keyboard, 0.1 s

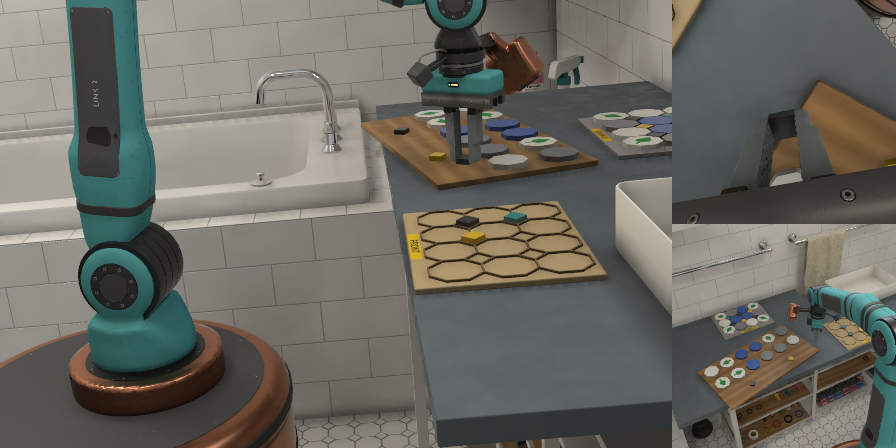R 157 359 1344, 0 100 1, -81 -1 59, 20. Camera 415, -3 32 95, 100 9 0

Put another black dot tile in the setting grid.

> d3 s23 e1 x20
